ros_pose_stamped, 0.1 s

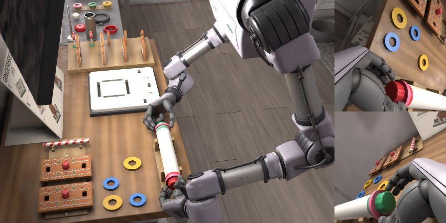R 205 -178 914, 6 97 -26, 100 -6 -1, 46, tips 12 16 124, 23 76 125, 5 78 125, -12 41 59, -27 39 53. L 229 104 915, -25 -95 -17, -67 4 74, 43, tips 18 -18 124, 23 -76 126, 5 -76 126, -12 -41 58, -27 -39 54. Base. Camera 459 1032 1926, -17 -77 -61, -98 22 0
right_pose: {position: {x: 0.2050, y: -0.1778, z: 0.9145}, orientation: {x: -0.580, y: -0.540, z: -0.441, w: 0.421}}
right_gripper: {position: 0.0457}
right_thumb: {thumb_x: 0.0116, thumb_y: 0.0162, thumb_z: 0.1238}
right_index: {index_x: 0.0231, index_y: 0.0760, index_z: 0.1248}
right_middle: {middle_x: 0.0050, middle_y: 0.0778, middle_z: 0.1253}
right_ring: {ring_x: -0.0115, ring_y: 0.0409, ring_z: 0.0588}
right_little: {little_x: -0.0274, little_y: 0.0387, little_z: 0.0535}
left_pose: {position: {x: 0.2290, y: 0.1039, z: 0.9148}, orientation: {x: 0.676, y: -0.358, z: 0.146, w: 0.627}}
left_gripper: {position: 0.0434}
left_thumb: {thumb_x: 0.0185, thumb_y: -0.0176, thumb_z: 0.1243}
left_index: {index_x: 0.0231, index_y: -0.0758, index_z: 0.1257}
left_middle: {middle_x: 0.0050, middle_y: -0.0763, middle_z: 0.1259}
left_ring: {ring_x: -0.0116, ring_y: -0.0412, ring_z: 0.0583}
left_little: {little_x: -0.0274, little_y: -0.0389, little_z: 0.0535}
base: {forward: 0.0000, left: 0.0000, turn_left: 0.000}

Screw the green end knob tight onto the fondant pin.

right_pose: {position: {x: 0.2050, y: -0.1778, z: 0.9145}, orientation: {x: -0.573, y: -0.546, z: -0.448, w: 0.415}}
right_gripper: {position: 0.0465}
right_thumb: {thumb_x: 0.0146, thumb_y: 0.0172, thumb_z: 0.1238}
right_index: {index_x: 0.0231, index_y: 0.0780, index_z: 0.1248}
right_middle: {middle_x: 0.0050, middle_y: 0.0768, middle_z: 0.1253}
right_ring: {ring_x: -0.0115, ring_y: 0.0399, ring_z: 0.0648}
right_little: {little_x: -0.0274, little_y: 0.0377, little_z: 0.0585}
left_pose: {position: {x: 0.2291, y: 0.1048, z: 0.9147}, orientation: {x: 0.683, y: -0.339, z: 0.122, w: 0.635}}
left_gripper: {position: 0.0438}
left_thumb: {thumb_x: 0.0154, thumb_y: -0.0168, thumb_z: 0.1242}
left_index: {index_x: 0.0229, index_y: -0.0757, index_z: 0.1258}
left_ring: {ring_x: -0.0116, ring_y: -0.0402, ring_z: 0.0643}
left_little: {little_x: -0.0274, little_y: -0.0379, little_z: 0.0586}
base: {forward: 0.0001, left: 0.0000, turn_left: 0.000}
